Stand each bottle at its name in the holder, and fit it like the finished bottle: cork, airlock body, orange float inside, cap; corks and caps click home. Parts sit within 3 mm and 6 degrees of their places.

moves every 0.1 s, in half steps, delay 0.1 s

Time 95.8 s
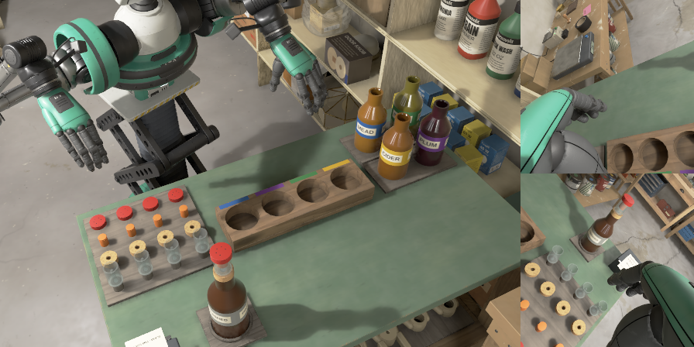C547 R400687449501600500571499430096t515488623i521606624m504606625r487607622l472604602e321695485 L511681478500600500429500570096t515512623i521394624m504394625r487393622l472396602e507665573

hold
B501504496
B504514487
B509528473
B513541460
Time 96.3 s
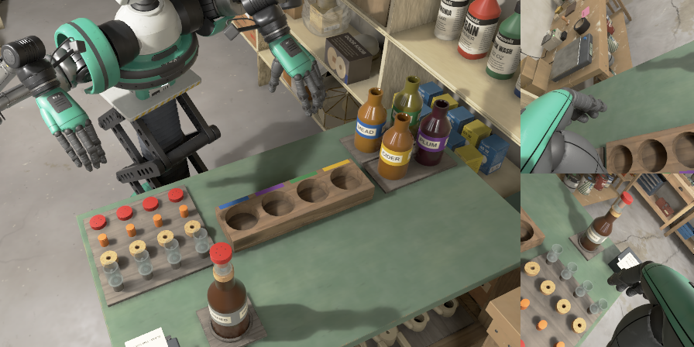C547 R398687450501600500570499428096t515488623i521606624m504606625r487607622l472604602e322695486 L510681476501600501431500572096t515512623i521394624m504394625r487393622l472396602e508665573

R512496507 B517552449
B520559443
L504500502 B522563439
B522562439
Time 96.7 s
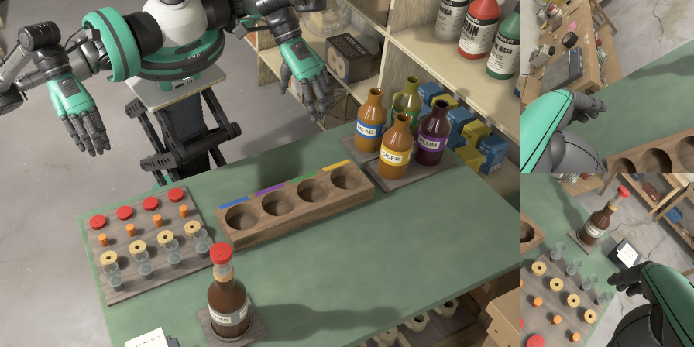C547 R401687464501600499557499418096t515488623i521606624m504606625r487607622l472604602e330695513 L515681472500600500443500582096t515512623i521394624m504394625r487393622l472396602e529665566

B520558442
B517550450
B513539460
B508527473
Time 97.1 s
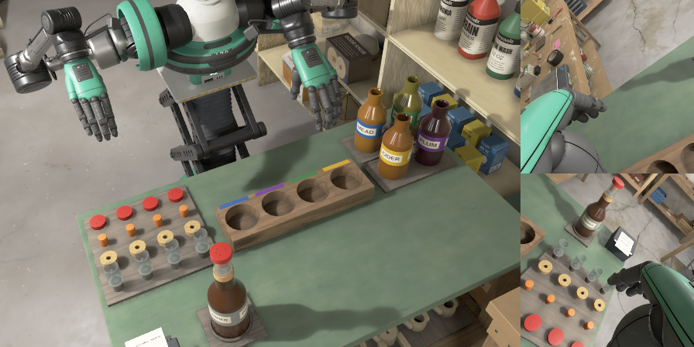C547 R405687475500600499545499410096t515488623i521606624m504606625r487607622l472604602e341695533 L519681466500600500456500590096t515512623i521394624m504394625r487393622l472396602e545665558

B504513487
hold
hold
hold
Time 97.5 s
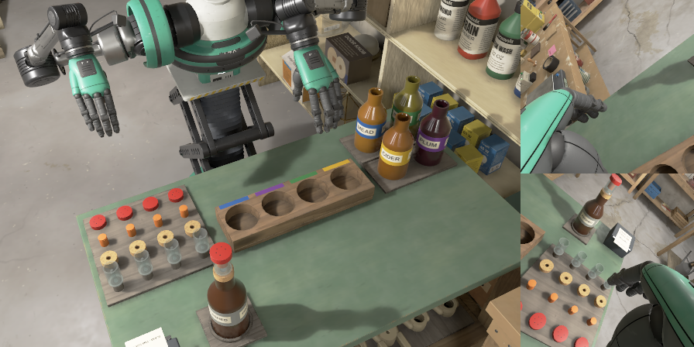C547 R405687476500600499543499409096t515488623i521606624m504606625r487607622l472604602e343695536 L519681465500600500458500591096t515512623i521394624m504394625r487393622l472396602e548665556

hold
hold
hold
hold
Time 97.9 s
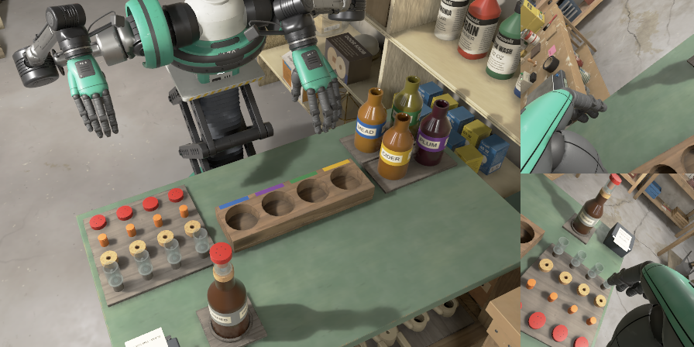C547 R405687476500600499543499410096t515488623i521606624m504606625r487607622l472604602e343695536 L519681465500600500458500591096t515512623i521394624m504394625r487393622l472396602e547665556

hold
hold
hold
hold
